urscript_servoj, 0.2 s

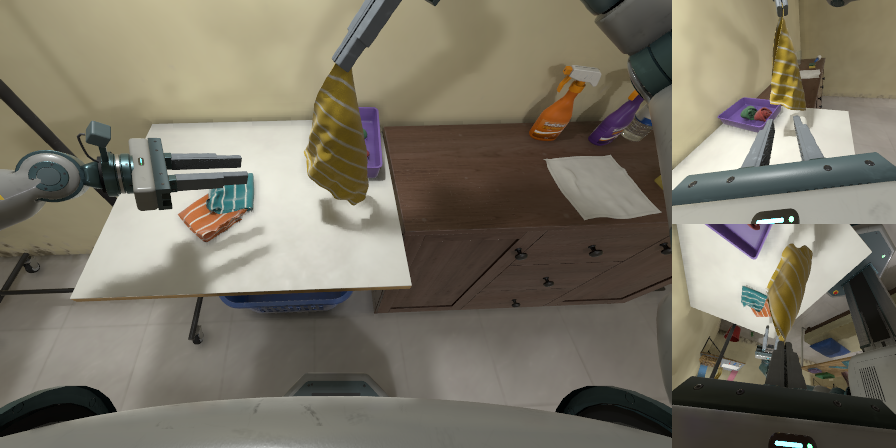R joints 93 28 -69 85 126 -88 126, 583 -11 1210, -31 60 -74, -89 -47 0, 2. L joints 41 74 -54 128 -69 23 138, 525 188 1034, 39 -85 -35, -91 -42 0, 36. Torso joints 731. Base. Head 0 56. Camera 127 2 1443, 56 0 -83, 0 -100 0
servoj([1.6156, 0.4810, -1.2008, 1.4752, 2.1946, -1.5431, 2.2056]) # right
rq_move(252) # right
servoj([0.7099, 1.2884, -0.9468, 2.2255, -1.1984, 0.4097, 2.4121]) # left
rq_move(184) # left
set_torso([0.731])
set_base([0.000, 0.000, 0.0000])
set_head([0.0004, 0.9774])

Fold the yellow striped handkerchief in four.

servoj([1.6159, 0.4809, -1.2008, 1.4753, 2.1948, -1.5429, 2.2067]) # right
rq_move(255) # right
set_base([0.000, 0.000, -0.0001])
set_head([0.0029, 0.9746])
